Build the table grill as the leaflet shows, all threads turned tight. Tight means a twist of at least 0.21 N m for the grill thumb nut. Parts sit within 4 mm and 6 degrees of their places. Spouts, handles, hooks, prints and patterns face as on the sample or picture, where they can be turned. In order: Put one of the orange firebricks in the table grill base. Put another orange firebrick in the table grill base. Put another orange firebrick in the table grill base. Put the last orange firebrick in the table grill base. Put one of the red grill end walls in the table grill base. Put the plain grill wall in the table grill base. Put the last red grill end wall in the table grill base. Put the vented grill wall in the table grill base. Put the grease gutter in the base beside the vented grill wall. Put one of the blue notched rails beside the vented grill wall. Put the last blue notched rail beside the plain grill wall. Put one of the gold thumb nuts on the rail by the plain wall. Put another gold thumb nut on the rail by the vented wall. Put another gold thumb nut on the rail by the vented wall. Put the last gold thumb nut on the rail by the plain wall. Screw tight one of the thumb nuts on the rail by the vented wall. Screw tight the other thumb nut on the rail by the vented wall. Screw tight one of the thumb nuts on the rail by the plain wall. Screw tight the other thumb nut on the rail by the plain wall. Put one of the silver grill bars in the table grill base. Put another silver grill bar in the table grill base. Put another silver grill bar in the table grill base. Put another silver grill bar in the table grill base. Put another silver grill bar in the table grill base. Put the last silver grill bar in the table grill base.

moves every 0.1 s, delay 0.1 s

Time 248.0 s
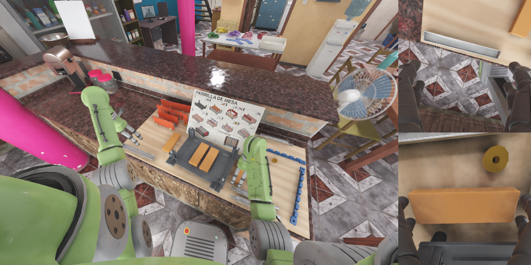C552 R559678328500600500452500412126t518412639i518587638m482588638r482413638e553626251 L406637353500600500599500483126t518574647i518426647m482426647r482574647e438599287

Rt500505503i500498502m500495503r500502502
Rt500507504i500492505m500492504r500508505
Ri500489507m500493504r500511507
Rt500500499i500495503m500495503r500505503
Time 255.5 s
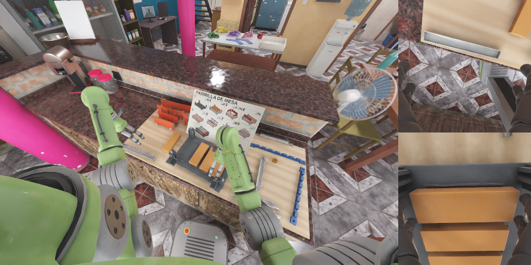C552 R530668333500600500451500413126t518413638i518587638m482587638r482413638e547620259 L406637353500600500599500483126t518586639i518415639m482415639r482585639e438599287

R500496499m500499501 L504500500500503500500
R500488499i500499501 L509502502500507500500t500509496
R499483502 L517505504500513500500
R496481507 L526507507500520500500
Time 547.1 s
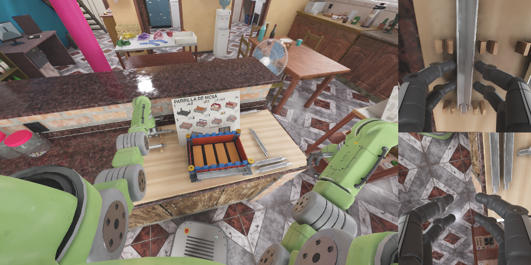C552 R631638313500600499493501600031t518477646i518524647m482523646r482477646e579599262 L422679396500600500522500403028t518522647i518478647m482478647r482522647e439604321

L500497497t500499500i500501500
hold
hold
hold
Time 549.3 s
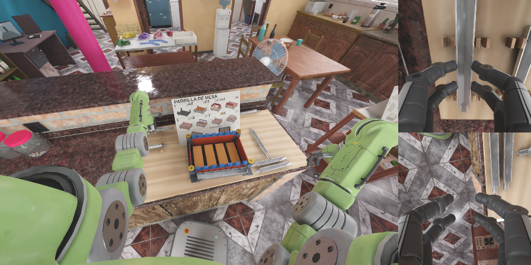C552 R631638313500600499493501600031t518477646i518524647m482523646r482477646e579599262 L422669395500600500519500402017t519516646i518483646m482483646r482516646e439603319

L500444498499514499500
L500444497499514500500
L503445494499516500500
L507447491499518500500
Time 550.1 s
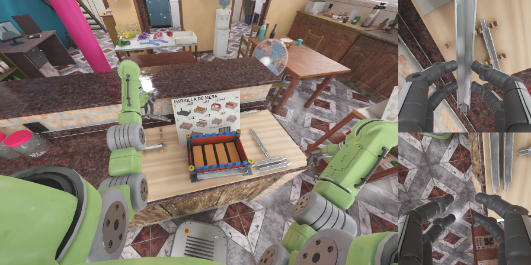C552 R631638313500600499493501600031t518477646i518524647m482523646r482477646e579600262 L427630389500600500475500403017t519516646i518483646m482483646r482516646e442588316

L541508466499521500500
L546508470499521500500
L550507474498521499500
L551506476498521499500
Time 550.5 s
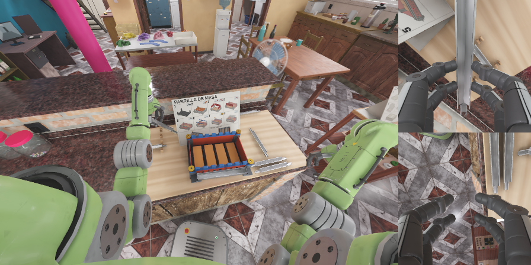C552 R631639313500600499493501600031t518477646i518524647m482523646r482477646e579600262 L443632377500600500448500415017t519516646i518483646m482483646r482516646e450594304

L552505478499521499500
L552505480499521499500
L553504481499520499500
L553503482499520499500
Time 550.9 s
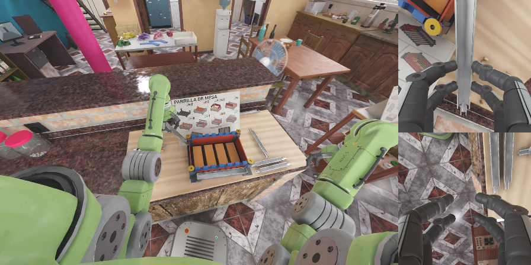C552 R631639313500600499493501600031t518477646i518524647m482523646r482477646e579600262 L465634368500600500425500434017t519516646i518483646m482483646r482516646e458597296

L553503482499520499500
L552504483499519499500
L552505483499518499500
L551505484499517499500
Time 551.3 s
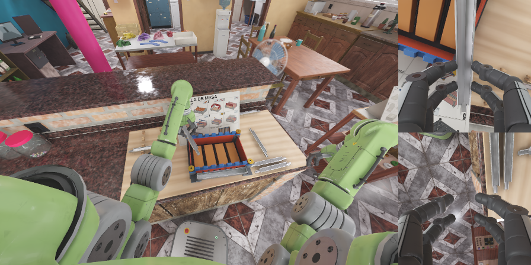C552 R631639313500600499493501600031t518477646i518524647m482523646r482477646e578600262 L487636362500600499409499458017t519516646i518483646m482483646r482516646e466598292

L551506484500516499500
R499499499 L549509484500514499500
L542509486500511499500
L533509488500508499500
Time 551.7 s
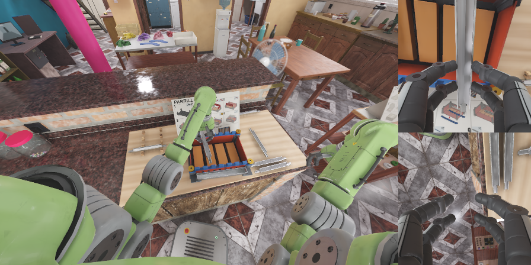C552 R631639313500600499493501600031t518477646i518524647m482523646r482477646e578601262 L509639355500600498402499480017t519516646i518483646m482483646r482516646e474599291

L521506492
L509503495
L502500498
L499499499
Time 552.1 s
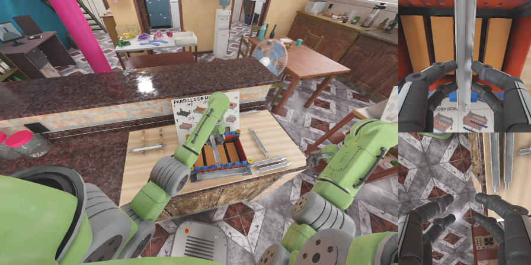C552 R631639313500600500493500600031t518477646i518524647m482523646r482477646e578600262 L519642352500600498401500487017t519516646i518483646m482483646r482516646e478601291

hold
hold
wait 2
L498500499
hold
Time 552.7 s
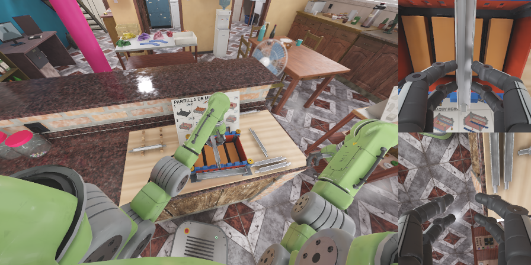C552 R631639313500600499493500600031t518477646i518524647m482523646r482477646e578600262 L519642352500600498401500487017t519516646i518483646m482483646r482516646e478601291

L497500499
hold
hold
hold
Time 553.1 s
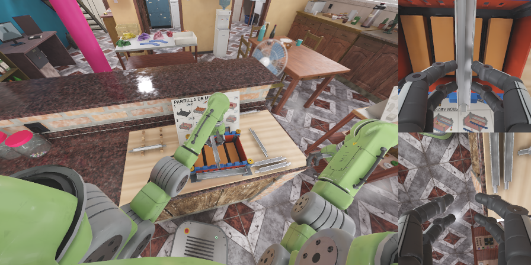C552 R631639313500600500493500600031t518477646i518524647m482523646r482477646e578600262 L519643352500600498401500487017t519516646i518483646m482483646r482516646e478601291

L499502499499501500500
L498506499498501499500
L498508499
L498508499
L498506500499500500500
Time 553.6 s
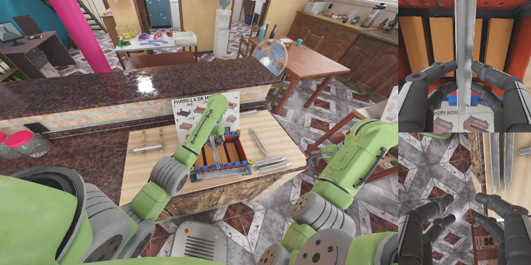C552 R631639313500600500493500600031t518477646i518524647m482523646r482477646e578600262 L519644352501600496401500488017t519516646i518483646m482483646r482516646e478602291

L498505500
L499503501500500500500
L499502501501500500500
L499501500503500500500
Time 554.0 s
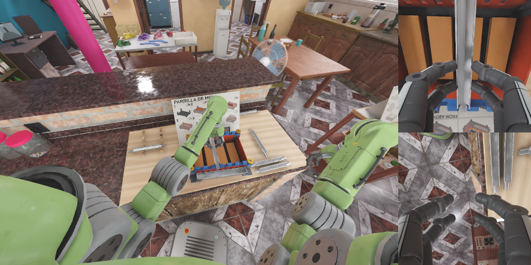C552 R631639313500600500493500600031t518477646i518524647m482523646r482477646e578600262 L519648352501600495401500488017t519516646i518483646m482483646r482516646e478603292

L498503498503500500500
L498502498502500500500
hold
hold
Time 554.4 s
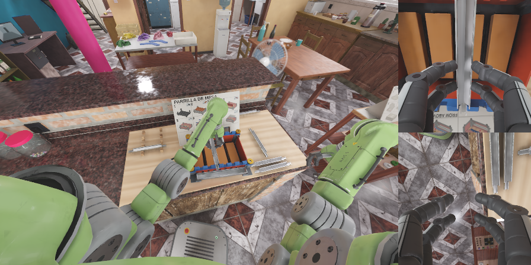C552 R631639313500600500493500600031t518477646i518524647m482523646r482477646e578600262 L519649353500600499401500488017t519516646i518483646m482483646r482516646e478605290

Lt500480491i500530485m500530486r500471486
Lt500493497i500511496m500511496r500489496
Lt500501500i500499500m500499500r500501500
Lt500501500
Lt500501500i500499500m500499500r500501500
Lt500502500i500499500m500499500r500501500
Li500499500m500499500r500501500
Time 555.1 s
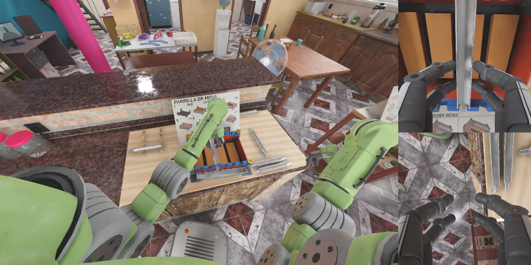C552 R631639313500600500493500600031t518477646i518524647m482523646r482477646e578601262 L519649353500600499401500488022t519519646i518480646m482480646r482519647e478605290

Li500499500
L499498499
L499491499r500501500
L498484499t500501500r500502500
L495478499500501500500m500499500
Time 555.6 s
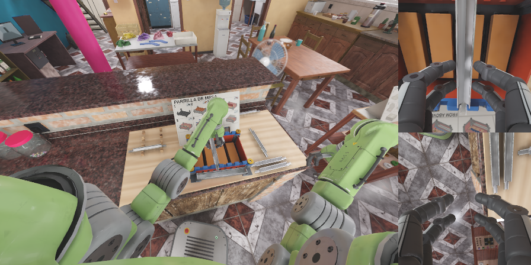C552 R631639313500600500493500600031t518477646i518524647m482523646r482477646e578600262 L519647353500600499401500488025t519520646i518479646m482479646r482520647e478604290

L490477499500503500500t500501500
L476481500500509500500t500501500i500499500
L460488502500515500500
L448494503500521500500
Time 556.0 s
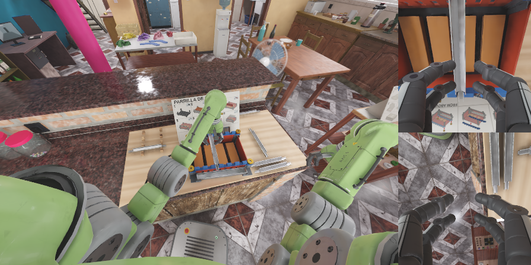C552 R631639313500600500493500600031t518477646i518524647m482523646r482477646e578600262 L514639353500600499400500494026t519521646i518479646m482479646r482521647e476599290

L443499503500524500500
L441504503500525500500
L442508504500525501500
L443513506500525501500
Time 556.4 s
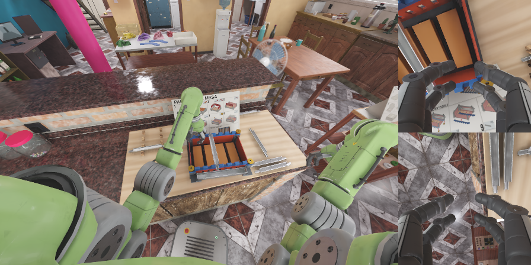C552 R631639313500600500493500600031t518477646i518524647m482523646r482477646e579600262 L492638355501600499403501526027t519522646i518478646m482479646r482521647e466602287

L444517507500526501500
L446520508500526501500e483519502
L447523508501526501500e484516502
L448526509501525500500
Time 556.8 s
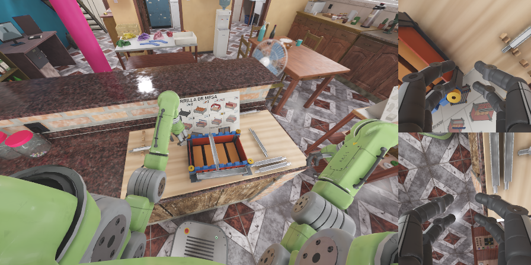C552 R631639313500600500493500600031t518477646i518524647m482523646r482477646e579600263 L469645358501600499420501559027t519522646i518478646m482479646r482521647e459609287

L450527510501525500500e485515505
L451528510501525501500
L451529510501525501500
L451529511501524501500
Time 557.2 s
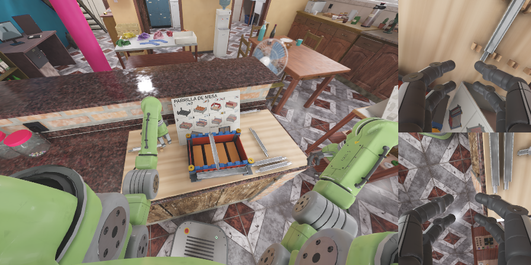C552 R631637313500600500493500600031t518477646i518524647m482523646r482477646e579599263 L448655362501600499446501584027t519522646i518478646m482479646r482521647e452614288

L452529511501523501500
L458525509501518501500e485510509
L465520507501512501500
L477513504501506501500
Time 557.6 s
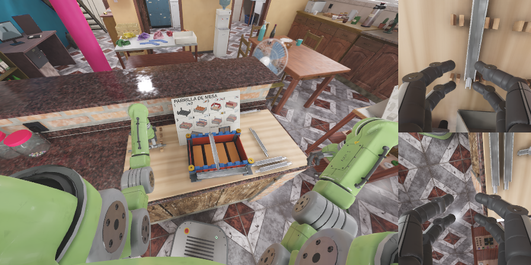C552 R631637313500600500493500600031t518477646i518524646m482523646r482477646e579599262 L429667366501600499475501597027t519522646i518478646m482479646r482521647e445621293

L489506502
L497501501
hold
hold
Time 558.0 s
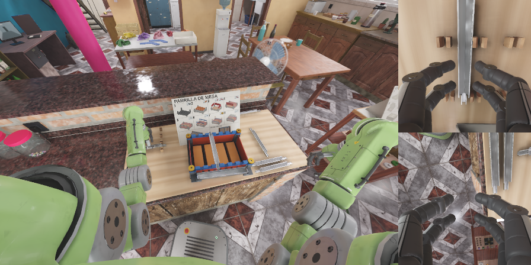C552 R632637313500600500493500600031t518477646i518524647m482523646r482477646e579599262 L422671368500600500480501598027t519522646i518478646m482479646r482521647e443622295

hold
hold
hold
hold
L501500499
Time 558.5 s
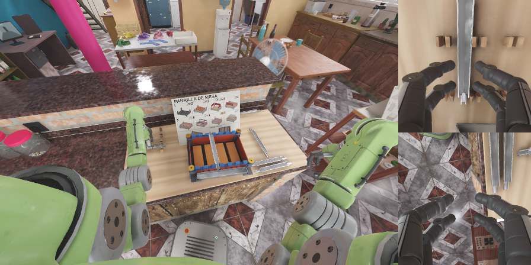C552 R631638313500600499493501600031t518477646i518524647m482523646r482477646e579599262 L422671368500600500480500598027t519522646i518478646m482479646r482521647e443622295

hold
hold
hold
L499506499
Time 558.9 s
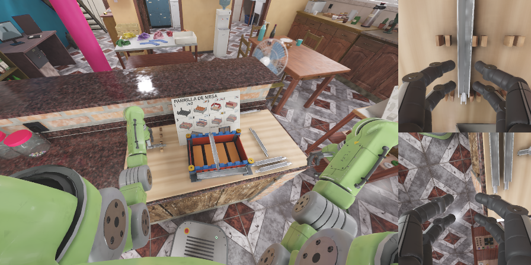C552 R631638313500600499493500600031t518477646i518524647m482523646r482477646e579599262 L423671368500600500480500598027t519522646i518478646m482479646r482521647e443622295

L499512498
L500515498
L500514499
L500509499
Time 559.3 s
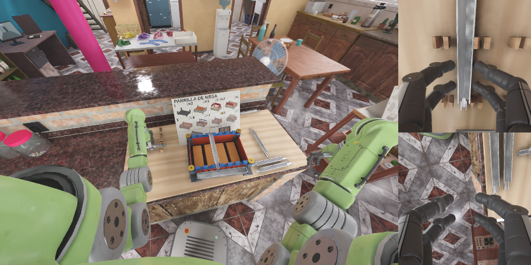C552 R631638313500600500493500600031t518477646i518524647m482523646r482477646e579599262 L423676368500600500480500598027t519522646i518478646m482479646r482521647e443624294

hold
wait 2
Lt500496500i500505500m500505500r500495500
hold
Lt500496500i500505500r500495500
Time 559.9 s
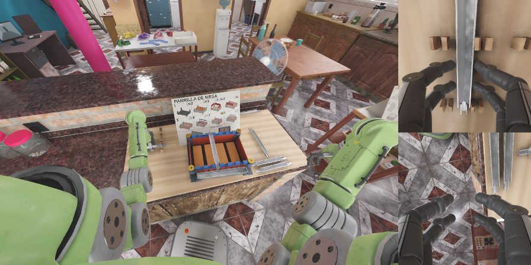C552 R631638313500600500493500600031t518477646i518524647m482523646r482477646e579599262 L423678368500600500480500598026t519521646i518479646m482479646r482521647e443625294

Lt500499500i500501500m500501500r500498500
Lt500490496i500516494m500516494r500484494
Lt500480490i500530485m500530485r500470484
Lt500473486i500538477m500539477r500461476
Li500537478r500462478
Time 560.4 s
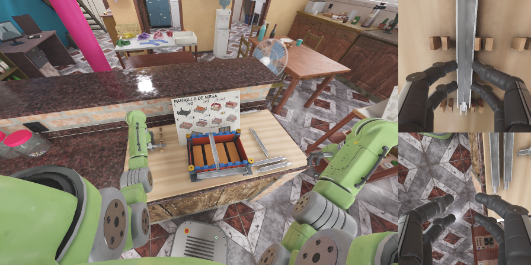C552 R631638313500600499493501600031t518477646i518524647m482523646r482477646e579599262 L423678368500600500480500598018t519517646i518483646m482483646r482517646e443625294

Lt500475487m500537478
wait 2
L500491499
L500482498
L504473497
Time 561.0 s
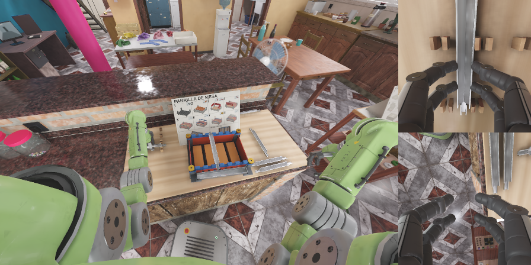C552 R631637313500600499493501600031t518477646i518524647m482523646r482477646e579599262 L423677368500600500480500598017t519516645i518483646m482483646r482516646e443625294

L510468495500497500500
L523464494500490499500
L535463493499483498500
L544463493499478498500
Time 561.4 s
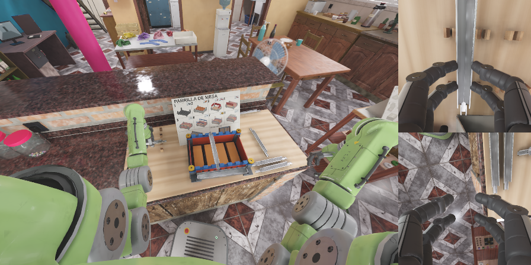C552 R632637313500600499493501600031t518477646i518524647m482523646r482477646e579599262 L426666367500600500476500597017t519516645i518483646m482483646r482516646e445620293

L548466493499475498500
L550469493499473497500
L550471493498472496500
L551473492498472496500
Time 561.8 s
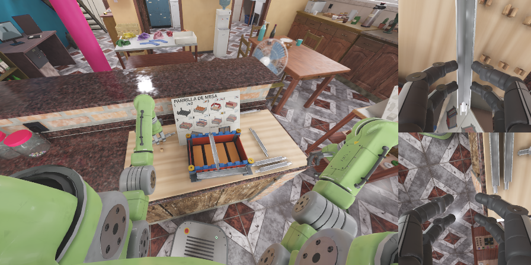C552 R631638313500600499493501600031t518477646i518524647m482523646r482477646e579599262 L447650364503600501443501582017t519516645i518483646m482483646r482516646e451610290

L552475490498472497500e515481496
L553478489498471497500e516489498
L554482489497471497500e516493500
L556487487497471496500e516495499
